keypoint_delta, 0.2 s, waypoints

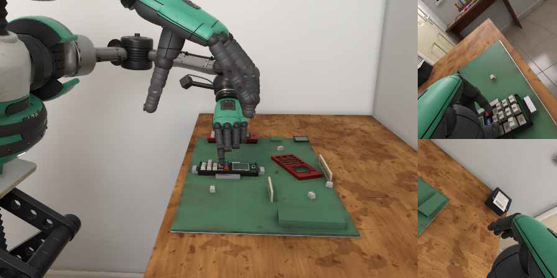R -13 110 479, 0 100 0, 100 0 -7, 96, tips 15 -12 123, 21 106 124, 4 106 125, -13 107 122, -28 104 102. L 29 325 868, -1 99 -14, 0 14 99, 7, tips 16 -31 124, 16 -63 126, 6 -43 71, -10 -40 65, -21 -40 56. Base. Camera 365, 0 31 95, 100 0 0

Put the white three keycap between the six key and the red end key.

R500500500 L500492501499501504499500495t500500500i499500499m500500502r500500501l500500501 B500500500
